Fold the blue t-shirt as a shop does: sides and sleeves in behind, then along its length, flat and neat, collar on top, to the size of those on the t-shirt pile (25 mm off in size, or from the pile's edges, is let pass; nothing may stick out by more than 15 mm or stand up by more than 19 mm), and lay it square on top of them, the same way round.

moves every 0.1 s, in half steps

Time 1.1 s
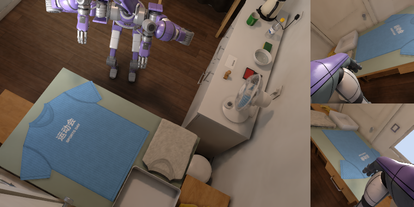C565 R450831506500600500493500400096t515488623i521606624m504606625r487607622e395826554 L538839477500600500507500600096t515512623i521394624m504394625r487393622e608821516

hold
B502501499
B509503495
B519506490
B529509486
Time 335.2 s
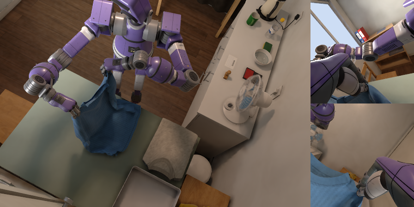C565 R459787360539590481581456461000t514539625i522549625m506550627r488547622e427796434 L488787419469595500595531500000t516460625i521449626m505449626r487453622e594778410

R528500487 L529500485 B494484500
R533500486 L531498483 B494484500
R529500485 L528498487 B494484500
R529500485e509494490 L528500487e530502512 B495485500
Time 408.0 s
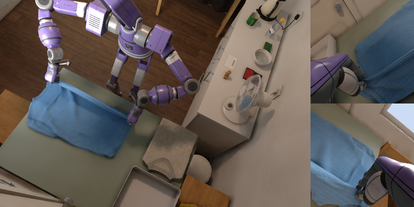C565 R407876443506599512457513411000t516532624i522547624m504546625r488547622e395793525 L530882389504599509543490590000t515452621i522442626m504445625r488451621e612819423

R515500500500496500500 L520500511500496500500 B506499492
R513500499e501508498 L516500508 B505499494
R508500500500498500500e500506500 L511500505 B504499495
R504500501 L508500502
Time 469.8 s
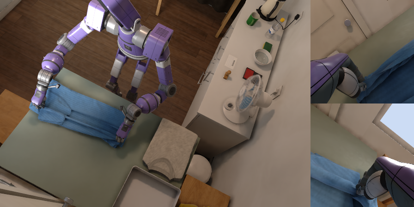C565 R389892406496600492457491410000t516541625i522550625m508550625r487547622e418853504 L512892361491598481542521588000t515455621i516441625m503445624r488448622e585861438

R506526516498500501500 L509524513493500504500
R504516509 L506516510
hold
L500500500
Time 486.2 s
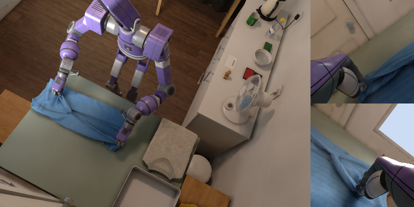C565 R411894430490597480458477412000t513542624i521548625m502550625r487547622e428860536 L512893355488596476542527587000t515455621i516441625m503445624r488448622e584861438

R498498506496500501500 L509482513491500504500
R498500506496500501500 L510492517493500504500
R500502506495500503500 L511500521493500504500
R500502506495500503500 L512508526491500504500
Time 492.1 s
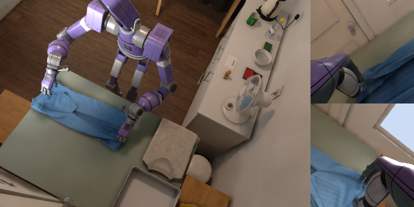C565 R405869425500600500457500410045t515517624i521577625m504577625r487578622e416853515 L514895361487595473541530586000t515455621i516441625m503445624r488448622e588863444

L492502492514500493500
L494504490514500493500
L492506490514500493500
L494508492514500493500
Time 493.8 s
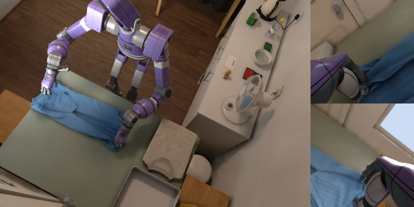C565 R405869425500600500457500410045t515517624i521577625m504577625r487578622e416853515 L512899358499600498543502590013t515466624i521439625m504438625r488439622e578859431

Lt499512501i501492500m500492501r500492500
Lt500510500i500490500m500491500r500490500
Lt500509500i500489500m500490500r500490500
Lr500492500
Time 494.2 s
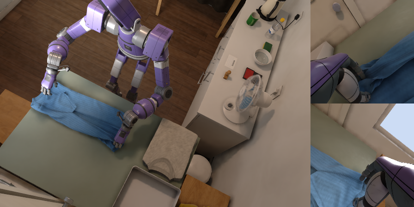C565 R405869425500600500457500410045t515517624i521577625m504577625r487578622e416853515 L511899358499600498543502590036t515479624i521428625m504428625r488429622e578859431

hold
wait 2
Lt500503500i500498500m500497500r500497500
L499500498t500505500i500495500m500494500r500495500
hold
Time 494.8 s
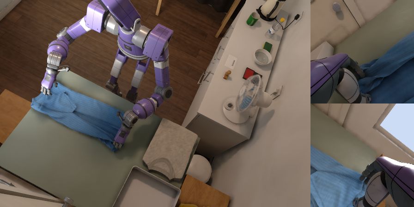C565 R405869425500600500457500410045t515517624i521577625m504577625r487578622e416853515 L511899358499600498543502590044t514483624i521424625m504424625r487423622e578859431

hold
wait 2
Lt501503500i500498500m500498500r500498500
Li500497500r500497500
hold
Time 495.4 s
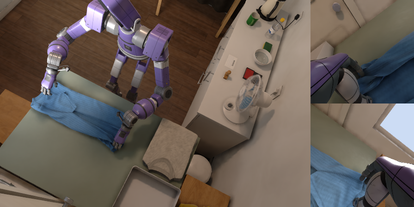C565 R405869425500600500457500410045t515517624i521577625m504577625r487578622e416853515 L511899357499600498543502590054t515488624i521419625m504419625r487418622e578859431

Lt500501500
hold
L500498500
L500496500
L500484500
L500472500
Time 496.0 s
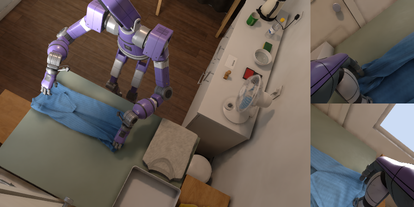C565 R405869425500600500457500410045t515517624i521577625m504577625r487578622e416853515 L511898357499600498543502590055t515488624i521418625m504419625r487418622e578858430

L497456503502500501500
L496446509504500499500t500498500i500503500m500502500r500502500
L496442514507500498500t500494500r500506500
L495442517507500496500t500497500r500502500
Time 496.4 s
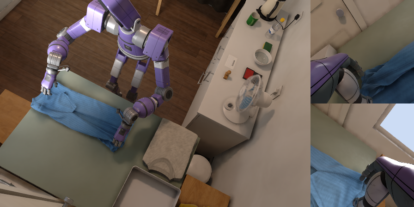C565 R405869425500600500457500410045t515517624i521577625m504577625r487578622e416853515 L511887359500600500543500590051t515486624i521420625m504420625r487420622e578856428

L495450519510500494500t500496500i500502500r500503500
L497462518509500496500t501485497i500509499m500505499
L497480512t500499500i500501500m500501500
L499494504502500499500t500489499i500507500m500504500
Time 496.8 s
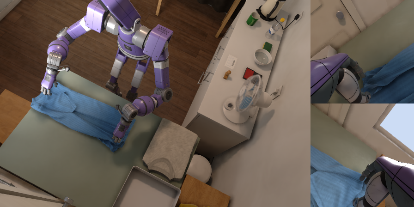C565 R405869425500600500457500410045t515517624i521577625m504577625r487578622e416853515 L510879363502600506543494590036t516476623i521426624m504423625r487422622e577854425

Lt499507501i500497501m500500501
hold
L501502498t500506500i500498500m500501500r500502500
L496510491t500502500
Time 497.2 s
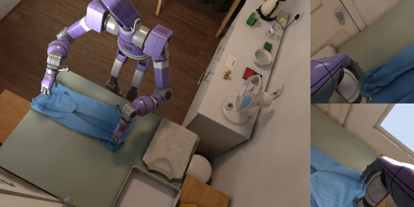C565 R405869425500600500457500410045t515517624i521577625m504577625r487578622e416853515 L510879363503600506543493590043t515482624i521424625m504424625r487423622e576854424

L494520484498500501500t500498500i500503500m500503500r500503500
L490526481t500494500i500503500m500502500
L490528481498500501500t500499500i500501500m500502500r500502500
L489528480496500501500t500496500i500502500m500502500r500502500
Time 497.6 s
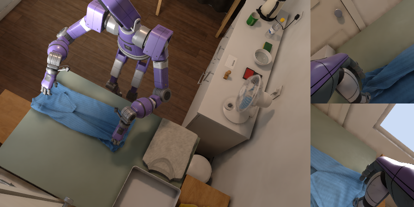C565 R405869425500600500457500410045t515517624i521577625m504577625r487578622e416853515 L508884359502600505543495590036t515478624i521427625m504426625r488426622e574854424

L490528481t501488498i500507499m500505499r500504500
L490526481498500501500t500501500i500501500m500501500
L491526479498500501500t501492498i500505499m500504499r500504500
L490526481496500501500t499503501i500500501m500501500r500502500
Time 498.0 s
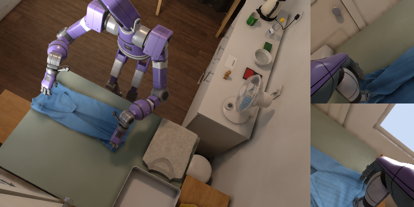C565 R405869425500600500457500410045t515517624i521577625m504577625r487578622e416853515 L506890355501600503543497590029t515474623i521430625m504429625r488430622e571855424

L492526483t500495500i500503500
L495530488t501485496i499509498m500504499
L497530495t500499500i500502500m500501500
L500532500t500506502i500498501m500500501
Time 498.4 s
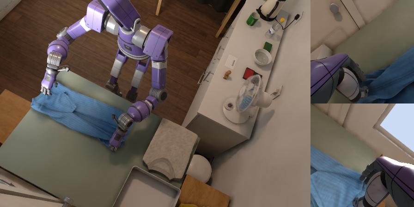C565 R405869425500600500457500410045t515517624i521577625m504577625r487578622e416853515 L505895352501600502543498590013t516463621i521437624m504433624r488431622e569856425

L502530501m500499501
L500522500
L500512500i500499500
L500506500
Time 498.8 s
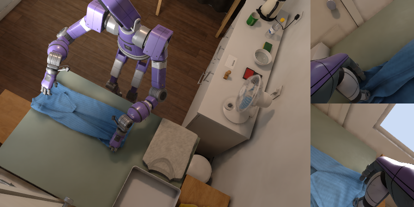C565 R405869425500600500457500410045t515517624i521577625m504577625r487578622e416853515 L505900352501600502543498590027t515474625i521432626m504432625r488431622e569857426

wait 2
Lt499501499
Lt499503499i500498500m500498500r500499500
L501502502499500502500t499504499r500498500
L501502504t500505500i500497500m500498500
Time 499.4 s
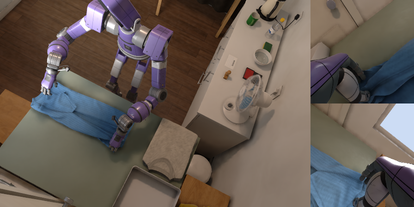C565 R405869425500600500457500410045t515517624i521577625m504577625r487578622e416853515 L505900352501600501543498590030t515475624i521431625m504430625r488430622e569857426

L503500505498500501500t500507500i500496500m500497500r500497500
L503500505t500507501m500497500r500497500
L503502505t500508501i500496500m500496500r500496500
L503502505t500507500i500497500m500497500r500497500
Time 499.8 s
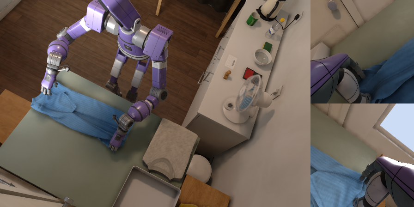C565 R405869425500600500457500410045t515517624i521577625m504577625r487578622e416853515 L506900353500600500543500590040t515481624i521427625m504427625r488426622e570858427

L503502505t500508500i500496500m500496500r500496500
L503502505t500506500
L503500505t501508500i500495500m500495500r500495500
L502502507i500497500
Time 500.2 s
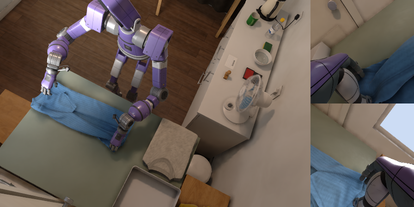C565 R405869425500600500457500410045t515517624i521577625m504577625r487578622e416853515 L506900354500600500543500590049t515487624i521423625m504423625r487422622e571858428

L502502507t501508500i500495500m500495500r500495500
L503502505
L503502505t500507500i500495500m500495500r500496500
L503502505
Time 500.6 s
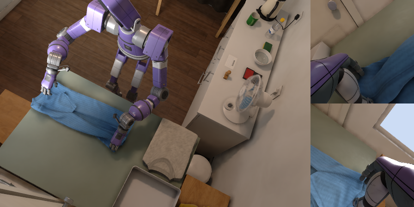C565 R405869425500600500457500410045t515517624i521577625m504577625r487578622e416853515 L507901355500600500543500590059t516492624i521418625m504418625r487417622e572858428

L502502507498500499500t499507500i500495500m500494500r500495500
L502502507m500496500r500497500
L502502507t499509499i500495500m500495500r500495500
L503502505499500502500
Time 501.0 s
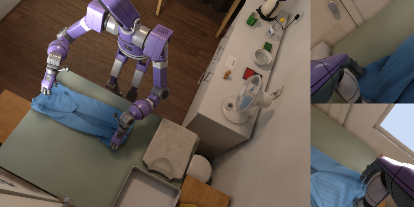C565 R405869425500600500457500410045t515517624i521577625m504577625r487578622e416853515 L507901357501600500543500590068t515496624i521413625m504413625r487413622e573859429

L503502503
Lm501498500
Lt500504500m501499500
Lt499503500i500498500
Lt499502500
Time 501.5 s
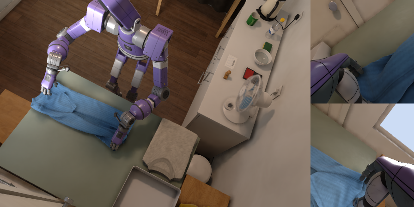C565 R405869425500600500457500410045t515517624i521577625m504577625r487578622e416853515 L507901357500600499543501590072t515498624i521411626m504410625r487410622e573859430

Lt499502500
Lt499502500
hold
Lt499501500
Lt500496500i500501500m500501500r500505500
Lt500490500i500504500m500503500
Lt500485500i500507500m500504500r500505500
Lt500488500m500504500r500503500
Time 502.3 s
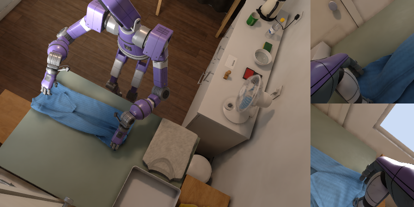C565 R406869425500600500457500410045t515517624i521577625m504577625r487578622e416853515 L507901357500600500543500590064t515492624i521415626m504412625r487415622e573859430

Li500505500m500504500r500505500
Li500503500m500505500r500506500
Lt500496500r500506500
Lt500497500r500504500
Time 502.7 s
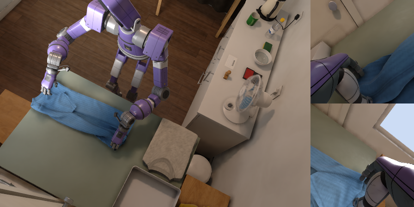C565 R405869425500600500457500410045t515517624i521577625m504577625r487578622e416853515 L508901357500600500543500590055t515488625i521420626m505418625r487421622e574859430

Lm500502500r500503500
Lt500498500
hold
Lr500501500
Lt500498500
hold
hold
hold
hold
hold
Lt500499500
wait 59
R518506488t500499500i500501500m500501500r500501500 L497502495
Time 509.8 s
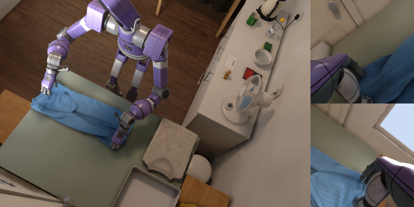C565 R405869425500600500457500410045t515517624i521577625m504577625r487578622e416853515 L507901357500600500543500590054t515489625i521420626m505419625r488424622e573859430

R538514475t500498500i500502500m500502500 L494504490
R548518467r500502500 L493504488
R547518469t500498500i500502500m500502500 L493502488
R547518471t500498500i500502500m500502500r500502500 L495502488
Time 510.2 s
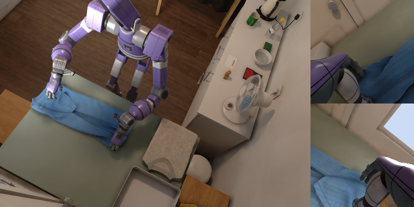C565 R414872420500600500456500410048t515515624i521579625m504579625r487579622e419856510 L507901355500600500543500590057t515492624i521420626m505420625r488424622e572859429

R547518469t500498500i500502500m500502500r500502500 L494502490
R545518468t500498500i500502500m500502500 L496502493
R545518470t500498500i500502500m500502500r500502500
R547518471t500498500i500502500r500502500 L499492498e506494493
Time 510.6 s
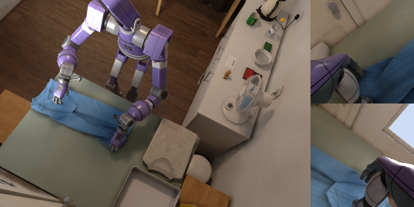C565 R424876414500600500457500410053t515513625i521581625m504581625r487581622e425859503 L506901354500600500543500590057t515492624i521420626m505420625r488424622e571858428

R547516471t500498500i500502500m500502500r500502500 L501482498
R547518471t500498500r500502500 L502468501
R545518470t500497500i500502500m500502500r500502500 L500462506
R545518470498498499500m500502500 L499474518t500501500i500498500m499498500r500497500
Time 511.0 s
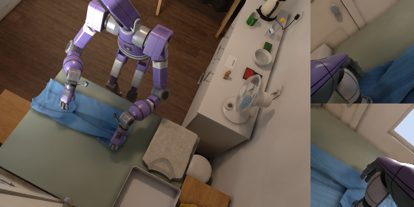C565 R432879408500600500457500410056t515511625i521583625m504583625r487583622e430861497 L506896354500600499543501590053t515488625i521420626m505420625r488424622e573857427

R544518472i500502500m500502500r500502500 L500492533r500494500
R540526475 L500500548502500499500t500506500i500493500m500493500r500488500
R533532477502500501500t500499500i500502500m500502500r500502500 L498500555t500502500i500497500m500497500r500493500
R528538478 L497500561t500504500i500496500m500496500r500494500
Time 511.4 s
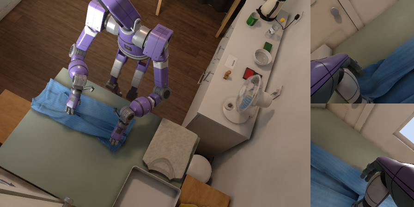C565 R442885402500600500457500410061t515509625i521585625m504585625r487585622e436863493 L506894364500600500543500590062t515492625i521415626m504415625r487415622e576859430

R528538478t500498500 L497502561t500501500m500499500r500499500
R530540479501500498500i500501500 L497502553502500499500r500499500
R528536480 L498500541
R518522488 L498500522
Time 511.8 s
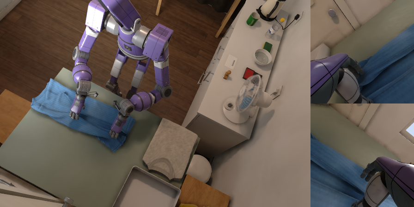C565 R448893398501600501457501410063t515508625i521586625m504586625r487586622e441865490 L505894375501600501543499590064t515493625i521414626m504414625r487413622e578862435

L500500508
R500500500
hold
hold
R500512500 L500512500
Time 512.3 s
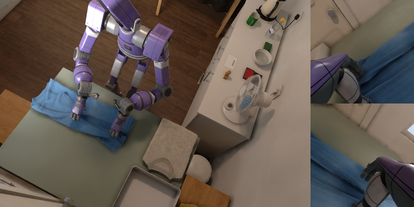C565 R449894397501600501457501410064t515507625i521586625m504586625r487586622e442865490 L505894376501600501543499590064t515493625i521414626m504414625r487413622e578862436

R500524500 L500524500
R500528500 L500528500
R500524500 L500526500
R500518500 L500520500
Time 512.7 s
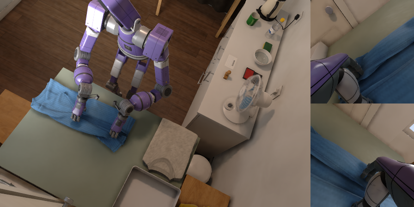C565 R449899397501600501457501410064t515507625i521586625m504586625r487586622e443866491 L505899376501600501543499590064t515493625i521414626m504414625r487413622e578863437

R500514500 L500514500
R500508500 L500508500
R500506500t500498500i500502500m500503500r500503500 Lt500502500i500498500m500498500r500498500
R501504502 L501506502m500497501
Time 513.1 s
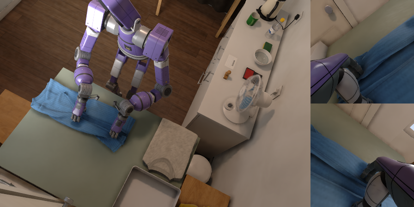C565 R449900397501600501457501410064t515507625i521587625m504586625r487588622e443866491 L505900376500600500543499590065t515493625i521413626m504413625r487413622e578863438

Rt500496500i500503500m501504500 Lt500504500i500496500m500495501r500497500
R501502504t501495500i500505500m501505501r500503500 L503504505t500505500i500496500m500495501r500497500
R501502504t501495500m501505501 L503506505t500506499i500495499m500494500r500497500
R501502502t501494499i499506500m501507500r500503500 L503506505t500506499i500494499m500493500r500497500
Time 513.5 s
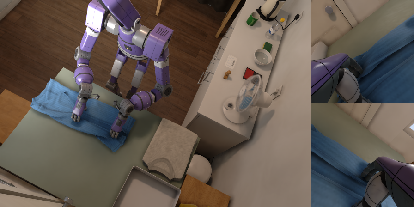C565 R449900398501600500457501410072t515503625i521591625m504590625r487591622e443866492 L506900377500600500543500590073t515498624i521409625m504410625r487409622e579863438

R501504502t500494499i499506500m500507500r500503500 L503506505t500506499i500494499m500492499r500496500
R503504503t500493499i499506499m500508499r500504500 L503504505t500506500i500494500m500491500
R503502505t500494500i500505500m500508500
R501502504t500494500i500505499m500508500r500503500 L501504502t500505500i501496500m500492500r500497500
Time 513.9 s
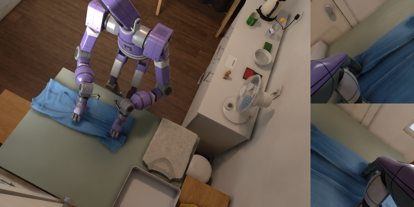C565 R450901399501600500457501410087t515496624i520598625m504598625r487595622e443867493 L506900377501600500543500590086t515504624i521402625m504404625r487406622e580864439

R501502502 L501504504
hold
R500502500t500506501i500497501m500499500r501497500 Lt501501500i500500501
Rt501516502i500491502m500495500 Lt500495501i500505501m500501501r500504500
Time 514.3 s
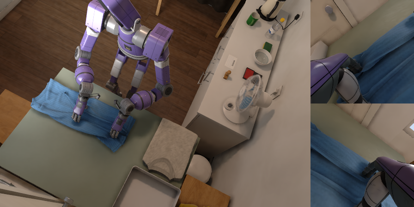C565 R450901399501600501457501410088t515496624i520599625m504599625r487595622e443867493 L506901378501600500543500590091t515506624i521400625m504400625r487403622e580864439

Rt501525501i500486502m500492500 Lt500487502i499510502m500505501r500505500
Rt501523501i500487502m500492501 Lt501478502i499514502m500507501
Rt500513499i500492500r500497500 L502504501t501476501i499514501m500508500
Rt500504499i500495499m500495500r500494500 Lt501484500i500510500
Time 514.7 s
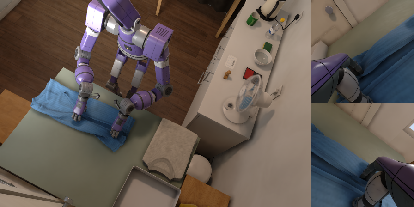C565 R450900399501600500457501410057t515517625i520587627m504592626r488592622e443867493 L506900378500600500543500590062t515487626i521412627m504407625r487408622e580864439

Rt500499499m500495500r500493500 Lt500494499i500505499r500502500
Ri500496499m500493499r500491500 Lt500501499m500503500r500505500
Rm500493500r500492500 Lt500502499i500503499m500504500r500507500
Rt500499500r500493500 Li500505500m500506500r500509500
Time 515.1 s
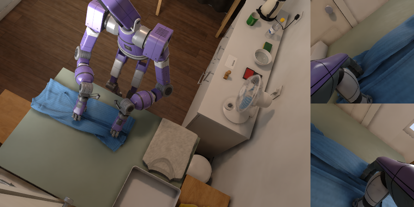C565 R450900399501600500457501410054t515516625i520584625m504586625r488582622e443867493 L506900378500600500543499590059t516486625i521414625m504410625r487414622e580864439

Ri501497500m500496500 Lt500502499i500504500m500506500r500507500
Rm500496500r500497500 Lt500501499i500504500m500506500r500506500
Lr500504500
Ri500498500r500498500 Lt499501500
Li500503500m500503500r500503500
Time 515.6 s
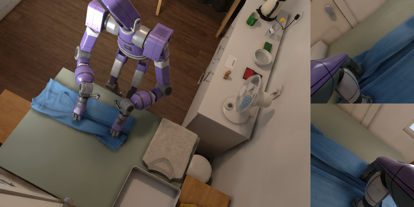C565 R450900399501600500457501410052t515515625i521582625m504583625r488577622e443867493 L506900378500600500543500590056t515487624i521416625m504415625r487421622e580864439

Rr499498500
Rm500498500
hold
Lt500501500
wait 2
R501504502500500500500 L501506502
R501504502498500501500e494500507 L501506502498500499500
R501506502 L501506504498500501500
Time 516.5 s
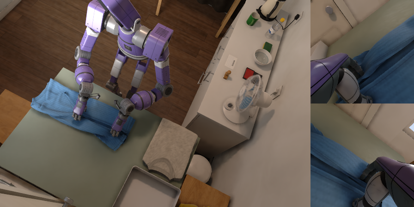C565 R450900399500600500457500410051t515516625i521582625m504582625r487576622e443867494 L506900378500600499543501590055t515487624i521417625m504416625r487423622e580864440

R501506502498500501500 L501508504498502501500
R501506502498500501500t500495500i500502500m500502500r500504500 Lt500504500i500499500m500498500r500497500
Rt500487501i500509501m500509501r500513500 L501508502500500500500t500511501i500491501m500492501r500488500
Rt500481500i500515500m500515500r501517500 Lt500517500i500485500m500486500r500483500
